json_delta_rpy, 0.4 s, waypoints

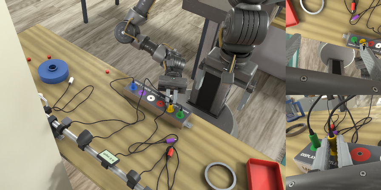R 505 21 60, 88 47 -10, 47 -88 0, 13. L 595 193 309, 0 0 -100, 0 -100 0, 110. Base. Camera 1117 290 826, -57 -37 -74, -58 81 4

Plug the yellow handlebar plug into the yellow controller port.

{"right": {"position": {"x": -2.6, "y": -1.3, "z": 2.5}, "rotation": {"roll": 0.2, "pitch": 1.1, "yaw": 1.0}, "grip": 0.22}, "left": {"position": {"x": 1.7, "y": 0.3, "z": -0.7}}, "base": {"forward": -0.1, "left": 0.0, "turn_left": 0.0}}
